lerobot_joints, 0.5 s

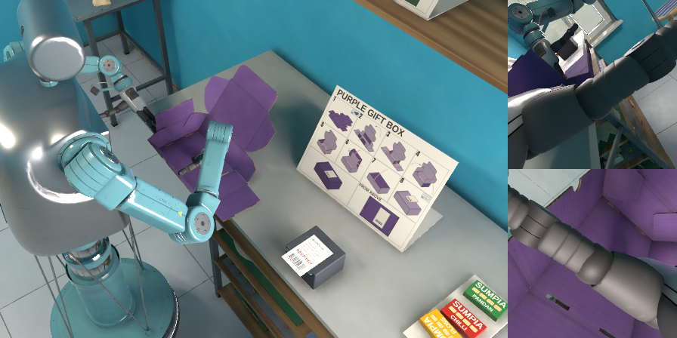R joints 39 19 -45 98 47 -91 -36, 424 -85 817, -1 -30 -95, 9 95 -30, 96, tips 122 1 31, 26 144 96, 4 159 95. L joints -6 58 -11 117 90 -55 -61, 330 246 823, 5 -16 -99, -26 95 -17, 96, tips 122 -1 31, 26 -144 97, 3 -154 102. Torso joints 311. Base. Camera -55 -1107 2091, 35 57 -74, 85 -53 -1
{"right_j1.pos": 39.2, "right_j2.pos": 18.8, "right_j3.pos": -45.0, "right_j4.pos": 98.5, "right_j5.pos": 47.4, "right_j6.pos": -91.0, "right_j7.pos": -35.6, "right_grip.pos": 100, "right_thumb_x.pos": 122.0, "right_thumb_y.pos": 0.8, "right_thumb_z.pos": 31.4, "right_index_x.pos": 26.5, "right_index_y.pos": 143.5, "right_index_z.pos": 96.5, "right_middle_x.pos": 4.2, "right_middle_y.pos": 159.1, "right_middle_z.pos": 94.7, "left_j1.pos": -5.7, "left_j2.pos": 57.7, "left_j3.pos": -10.9, "left_j4.pos": 116.9, "left_j5.pos": 90.3, "left_j6.pos": -55.3, "left_j7.pos": -60.8, "left_grip.pos": 100, "left_thumb_x.pos": 121.7, "left_thumb_y.pos": -0.6, "left_thumb_z.pos": 31.3, "left_index_x.pos": 26.2, "left_index_y.pos": -143.7, "left_index_z.pos": 96.5, "left_middle_x.pos": 2.5, "left_middle_y.pos": -154.0, "left_middle_z.pos": 101.6, "t1.pos": 310.6, "forward.pos": 0.0, "left.pos": 0.0, "turn_left.pos": 0.0}

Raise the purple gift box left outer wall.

{"right_j1.pos": 40.3, "right_j2.pos": 17.7, "right_j3.pos": -47.2, "right_j4.pos": 96.1, "right_j5.pos": 45.5, "right_j6.pos": -93.3, "right_j7.pos": -34.8, "right_grip.pos": 100, "right_thumb_x.pos": 121.9, "right_thumb_y.pos": 0.3, "right_thumb_z.pos": 31.2, "right_index_x.pos": 27.5, "right_index_y.pos": 143.5, "right_index_z.pos": 97.5, "right_middle_x.pos": 6.6, "right_middle_y.pos": 143.1, "right_middle_z.pos": 112.7, "left_j1.pos": -20.5, "left_j2.pos": 58.9, "left_j3.pos": 2.5, "left_j4.pos": 108.0, "left_j5.pos": 105.1, "left_j6.pos": -55.1, "left_j7.pos": -80.3, "left_grip.pos": 100, "left_thumb_x.pos": 121.7, "left_thumb_y.pos": -0.4, "left_thumb_z.pos": 31.3, "left_index_x.pos": 26.1, "left_index_y.pos": -143.4, "left_index_z.pos": 96.9, "left_middle_x.pos": 8.1, "left_middle_y.pos": -161.8, "left_middle_z.pos": 90.3, "t1.pos": 310.1, "forward.pos": 0.0, "left.pos": 0.0, "turn_left.pos": 0.0}
